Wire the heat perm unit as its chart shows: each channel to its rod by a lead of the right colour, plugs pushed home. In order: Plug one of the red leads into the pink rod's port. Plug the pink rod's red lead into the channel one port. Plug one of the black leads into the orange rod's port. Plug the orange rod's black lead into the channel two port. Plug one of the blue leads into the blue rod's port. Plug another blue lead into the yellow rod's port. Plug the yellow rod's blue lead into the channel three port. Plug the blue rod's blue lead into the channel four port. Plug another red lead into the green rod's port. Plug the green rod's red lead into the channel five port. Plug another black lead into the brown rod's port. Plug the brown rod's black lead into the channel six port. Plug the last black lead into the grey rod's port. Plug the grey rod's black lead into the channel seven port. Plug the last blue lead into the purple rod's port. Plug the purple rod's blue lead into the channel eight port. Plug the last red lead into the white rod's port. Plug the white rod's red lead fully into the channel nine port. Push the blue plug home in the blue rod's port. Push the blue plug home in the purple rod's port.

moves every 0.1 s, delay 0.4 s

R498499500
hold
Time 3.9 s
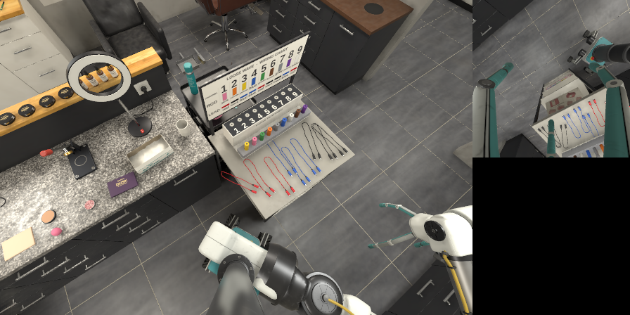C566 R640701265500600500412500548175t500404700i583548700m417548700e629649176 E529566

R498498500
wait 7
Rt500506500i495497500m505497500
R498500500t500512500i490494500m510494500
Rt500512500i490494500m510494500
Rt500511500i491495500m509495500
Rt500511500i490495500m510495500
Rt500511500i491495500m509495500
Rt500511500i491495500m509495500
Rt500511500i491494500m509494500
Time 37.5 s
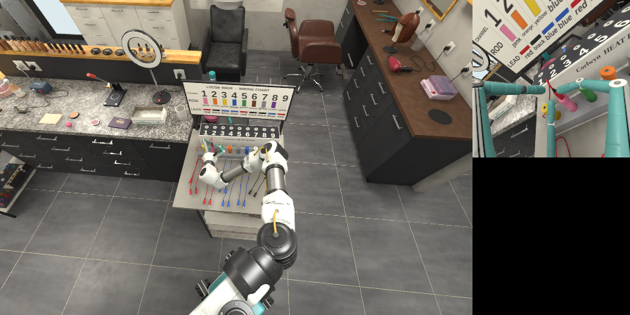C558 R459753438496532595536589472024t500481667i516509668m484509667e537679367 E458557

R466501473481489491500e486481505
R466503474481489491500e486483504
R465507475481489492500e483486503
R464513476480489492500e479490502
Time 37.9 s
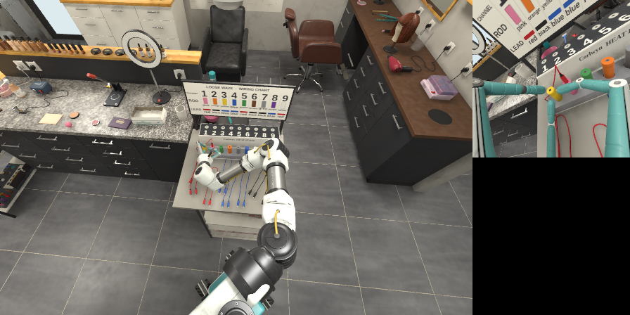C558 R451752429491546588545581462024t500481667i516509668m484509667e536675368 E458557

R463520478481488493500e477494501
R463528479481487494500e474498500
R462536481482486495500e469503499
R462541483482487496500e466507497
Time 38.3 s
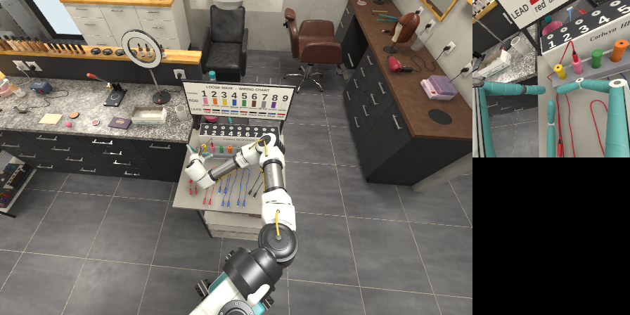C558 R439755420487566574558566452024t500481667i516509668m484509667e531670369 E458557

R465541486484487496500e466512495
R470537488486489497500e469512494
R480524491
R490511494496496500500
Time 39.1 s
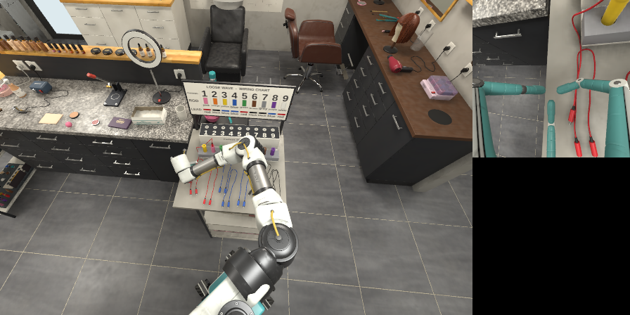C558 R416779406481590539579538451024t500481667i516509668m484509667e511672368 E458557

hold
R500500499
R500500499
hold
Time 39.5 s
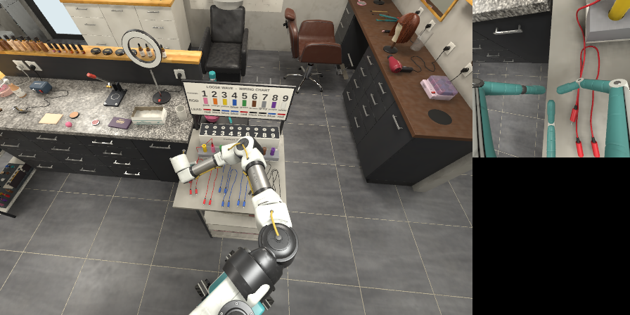C558 R415780406480591537579538452024t500481667i516509668m484509667e511672368 E458557

R500499499
hold
hold
R503502496496506499500
R507505494493512499500
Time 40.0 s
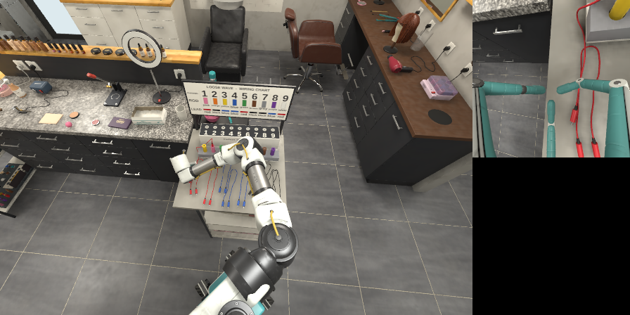C558 R415780406480590537579538452024t500481667i516509668m484509667e510672367 E458557

R509507492490517499500
R510508491489519499500
R510508491489519499500
R510508491489519498500
R510508491489518498500
R510507491489518498500
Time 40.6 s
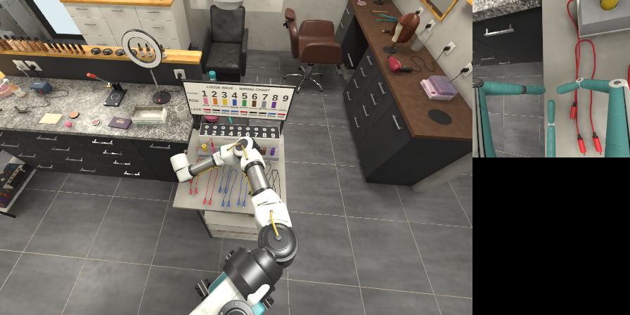C558 R417782405484593533574534441024t500481667i516509668m484509667e509673367 E458557

R510507492489518499500
R510507492489518499500
R510508491489518499500
R509509492490518498500
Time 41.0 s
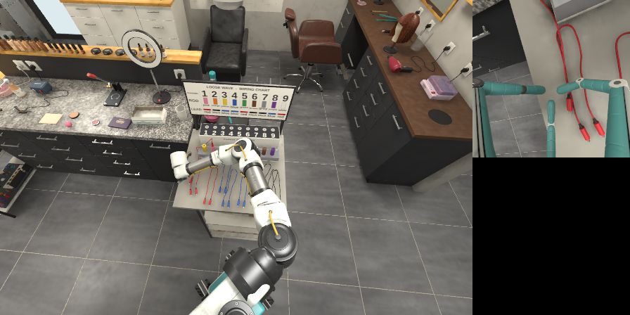C558 R421786402492597523559523423024t500481667i516509668m484509667e507675366 E458557

R507512493491516498500
R505514493492514499500t500503500i497498500m502499500
R503514494494510499500t500505500i496497500m504498500
R501511496496507500500t500505500i496497500
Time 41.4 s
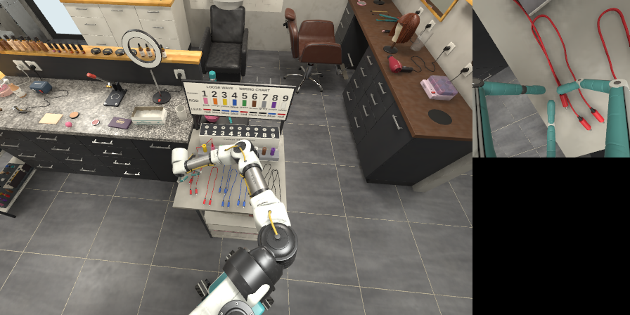C558 R424789398497599511541512409024t500481667i516509668m484509667e507677366 E458557

R500507498t500505500i495497500m504498500
R500503498t500505500i495498500m504498500
Rt500505500i500500501m499500500
Rt500505500i501501501m499501500
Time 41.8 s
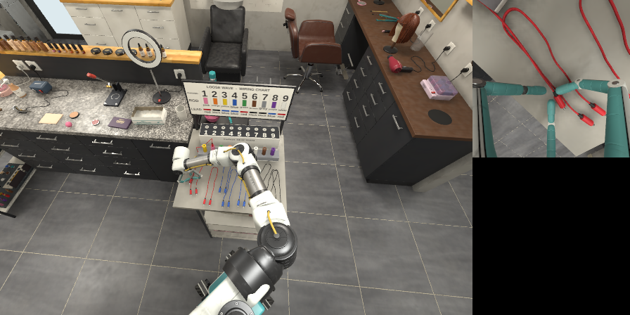C558 R427794396500600502525502403019t500484667i513507668m486508667e505680364 E458557

Rt500505500
Rt500505500
Rt500505500
Rt500505500
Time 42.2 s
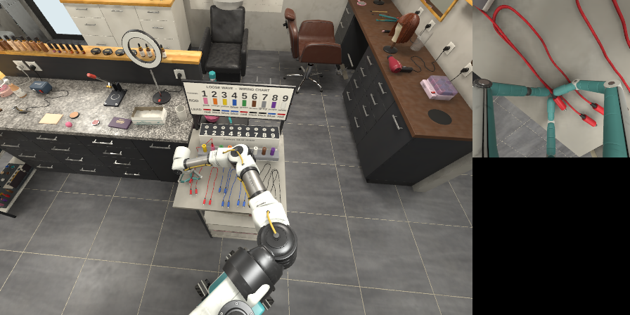C557 R427795396500600500522500402010t500490668i510505667m488506668e503682364 E458557

Rt500505500
Rt500502499i498499500m504498499
Rt500504497i494496498m507496497
Rt500506496i492495497m509495496
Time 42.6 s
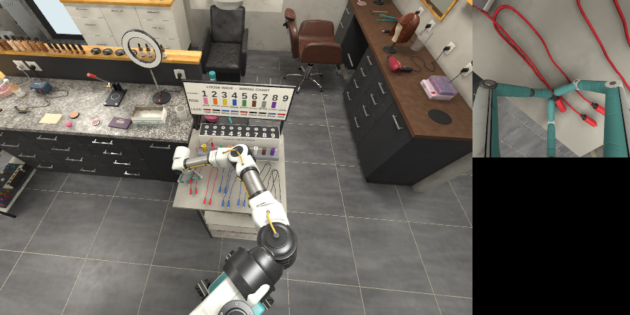C558 R427795396500600500522500402008t500497668i511506666m487507668e503682364 E458557

Rt500506496
hold
Ri493495497
R500496498t500508495i490493496m507496496e497496501
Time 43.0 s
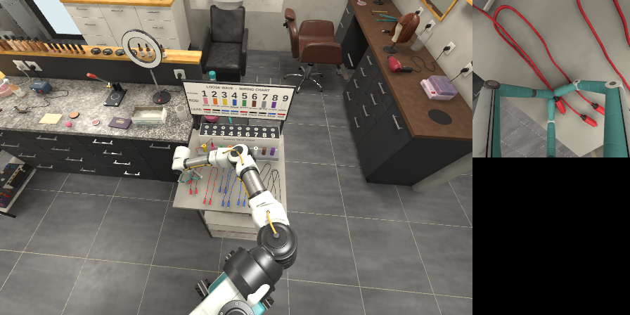C558 R427795396500600500521500402003t500499667i510506666m491505666e503682364 E458557

R501485498t500512491i485490492m513493492
R502471500504499500500t500513491
R507459503510498500500t500509494i489493495m508495495
R512454506516497499500t500506496i492495497m505497497
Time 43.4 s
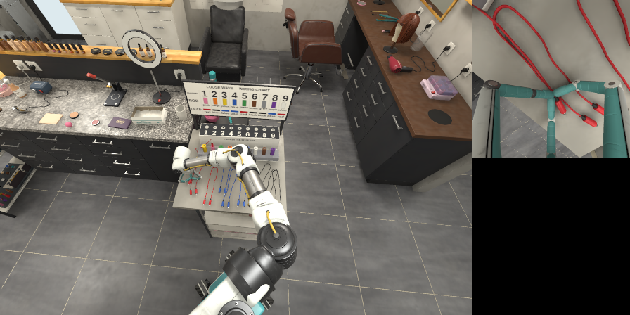C558 R427795396500600500522500402001t500500667i509506666m493504666e503682364 E458557

R516454507520497499500t500507496i491494497
R517455509522497500500i492495497
R518456510523497500500t500508495i491494496m507496496
R519454514524497500500t500507496i493495497m505497497e528479505
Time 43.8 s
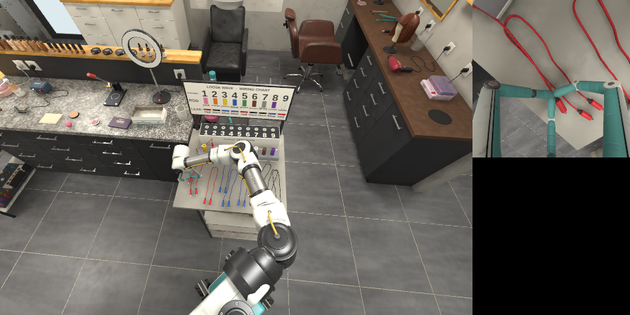C558 R428788396500600504522504403000t500500667i509506665m493504666e507676366 E458557

R520452520524497500500t500507495i492494496m506496496
R521452526523497500500
R521452532520497499500t500507496i493495497m505497497
R521454537518498499500
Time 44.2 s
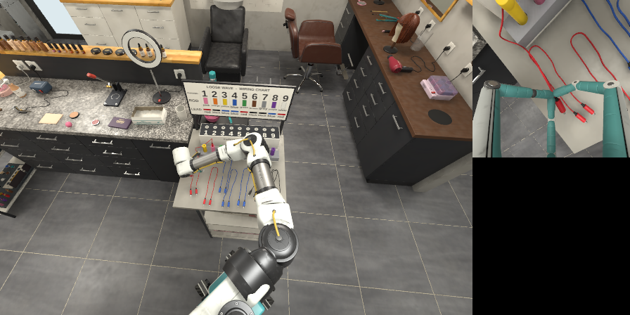C558 R433773402499596528526527407000t500500667i508506666m493504666e518668369 E458557

R521456541516498499500
R520460544516498499500
R519465548515498499500e519490499
R518472552515499499500
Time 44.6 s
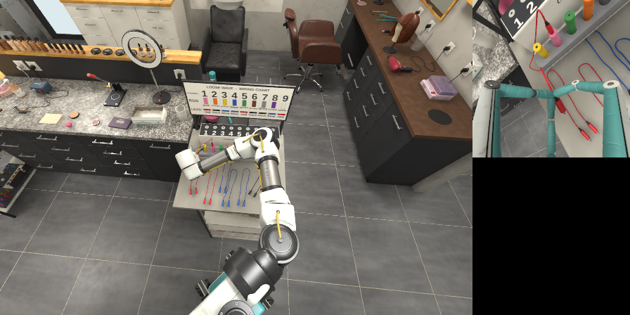C558 R440756412498585553529551419000t500500667i508506666m493504666e527662370 E458557

R515481557515499499500
R512489559515499499500
R511497560515499499500m506497497
R509500561514498499500t500508494i491493495m508496495
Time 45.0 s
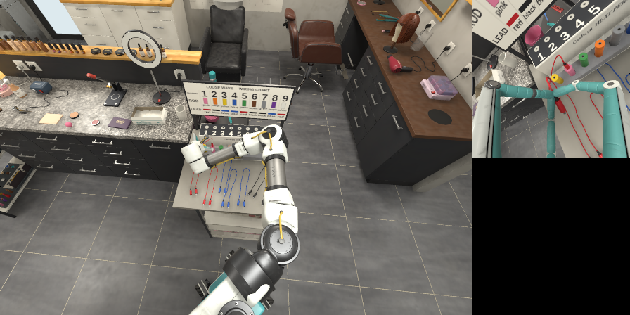C558 R446742428497574567532565431000t500500667i508506666m493504666e534658370 E458557

R508503561514498499500t500510493i489492494m509495494
R507503561514498499500t500511492i487492493m511493493
R506507559513499499500t500512492i486491492m512493492e477520499
R504510555512499499500t500513491i485490491m514492491e472522498
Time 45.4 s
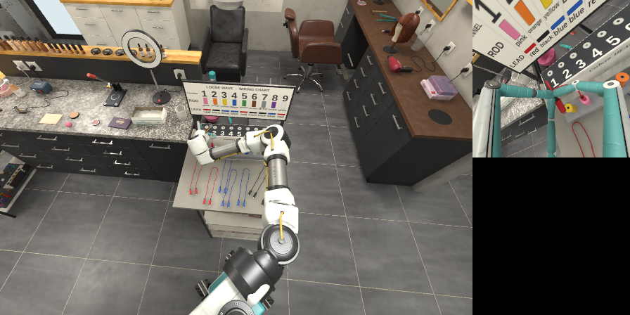C558 R451737449497561579533575443000t500500667i508506666m493504666e535659370 E458557

R497515544509499500500t500513491i484490490
R492520531506499500500
R489520519t500512492i485490491m513492492
R490517510i484490490m513492491
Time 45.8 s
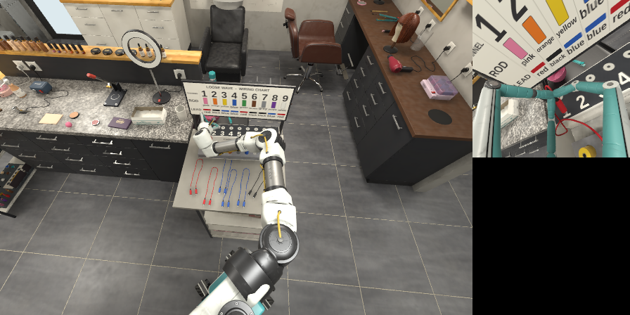C558 R454738471497549587535582455000t500501666i508506666m493504666e530665370 E458557

R493509504t500513491m514491491
R497504500
hold
hold
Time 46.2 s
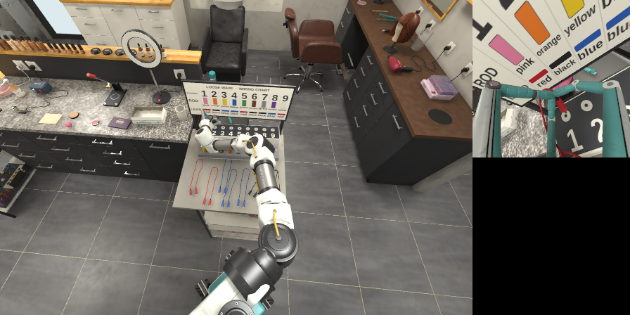C558 R452744485497541591536585462000t500501666i508506666m493505666e520672368 E458557

hold
hold
hold
R500497497
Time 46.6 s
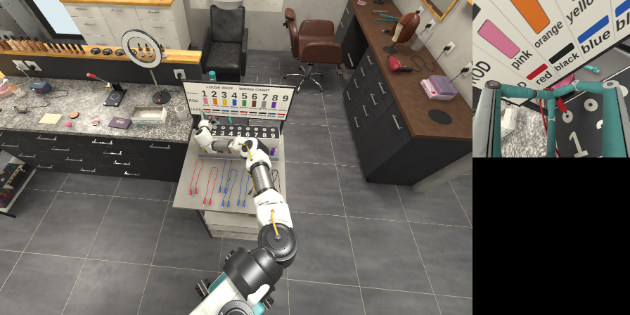C558 R451746487496541591536586463000t500501666i508506666m493504666e516675367 E458557

hold
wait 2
R500499498
R499502497
R498504496
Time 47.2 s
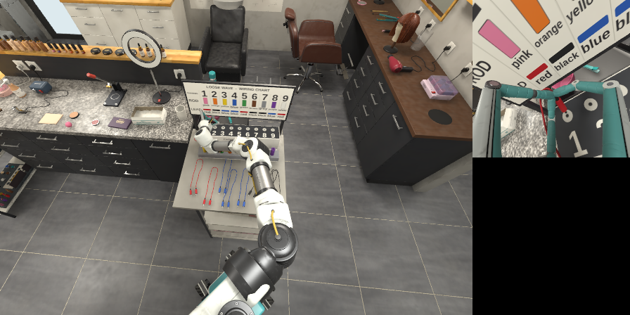C558 R450746486496541591536586463000t500501666i508506666m493504666e517675367 E458557

R497505496
R497504498
R497504499
R498505500
R497506501
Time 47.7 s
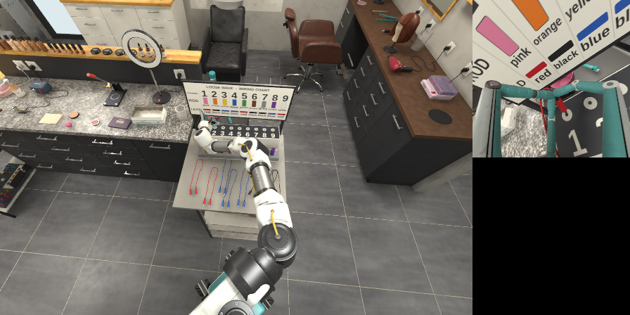C558 R450747486496541591536586463000t500501666i508506666m493504666e516676367 E458557

R498506501
R498505501
R498504497501500501500
R498502494500500502500
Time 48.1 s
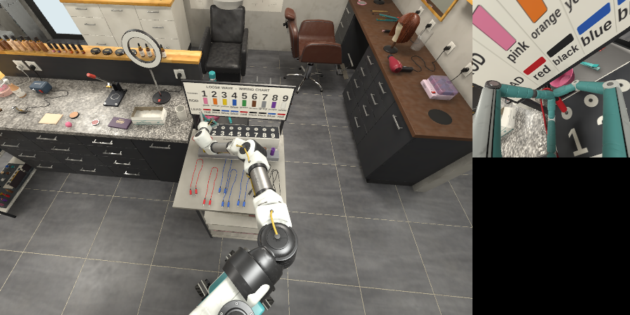C558 R449750486496541591536586463000t500501666i508506666m493504666e514678367 E458557

R498500492500501503500
R498500491t500511493i487492492m511494493
R497500491500501502500t500508496i490494495m507496496
R497500491500501502500t500505498i494496497m503498498
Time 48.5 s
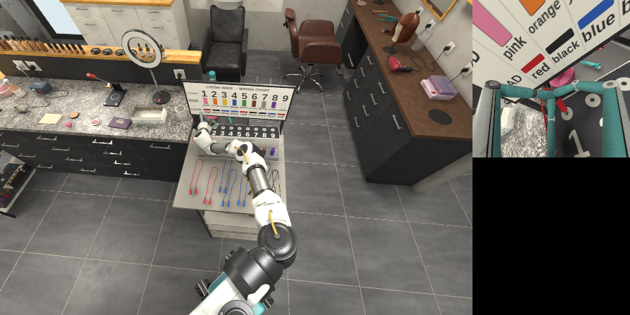C558 R448751487496541591535586463000t500501666i508505666m493504666e512680366 E458557

R497500491500501503500t500504498i494497497m502498498
R498500491500501503500m503498498
R498501491500501503500
R499502491500501503500
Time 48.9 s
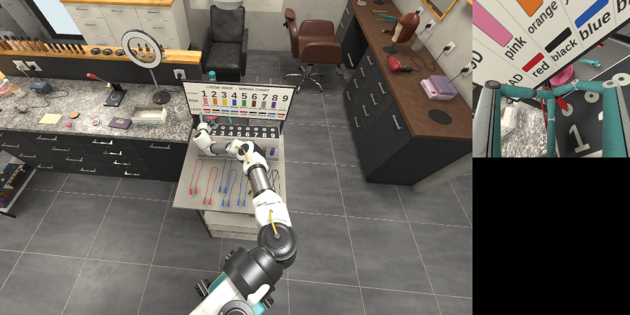C558 R448751486496541591533587463000t500500667i509505668m493504666e513679366 E458557

R499506493500501502500
R500509495
R500514497
R500516498
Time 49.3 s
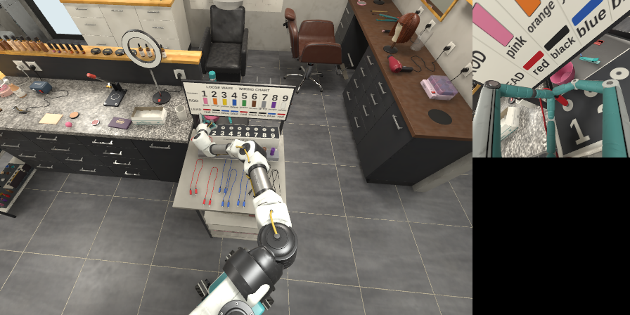C558 R447751484496541591529588462000t500500668i510504668m492504666e514679367 E458557

R500517497
R501517496
R501514496t500507497m504498498
Rt500508496i488506497
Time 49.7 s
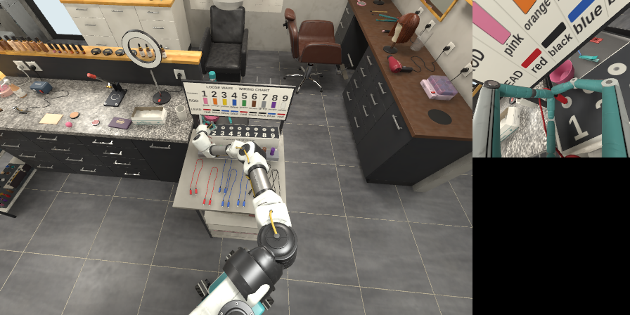C557 R447752484496540591528588462001t500499668i511500667m492504666e513680367 E458557

R501508497i487507497m505497497
R501505498t500509495i486507497m506497497
R501502498i485506496m507497496
R501500498
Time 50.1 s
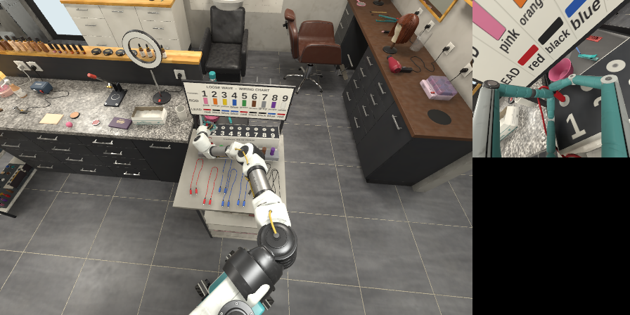C557 R447754484496541591528588462005t500498668i515494666m493504666e512682367 E458557

R501500498t500510494i484505496m508495495
R501500498
Rt500510493i483503495m509494494
hold
